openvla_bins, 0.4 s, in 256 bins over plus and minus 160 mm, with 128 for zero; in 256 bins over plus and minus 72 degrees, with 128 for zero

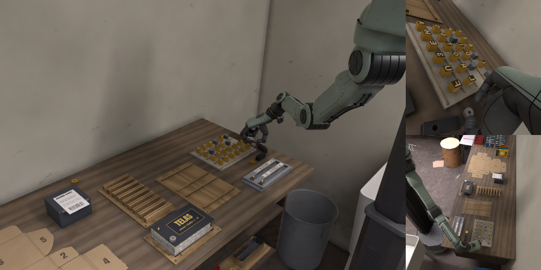R 250 37 1805, -3 88 48, -97 -14 19, 16, tips 22 32 129, 23 81 130, 8 52 89, -13 48 80. Base. Camera 899, 3 -88 -48

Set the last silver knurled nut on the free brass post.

127 139 133 128 121 124 35 128 128 128 128 128 128 128 128 128 128 128 128 128 128 128
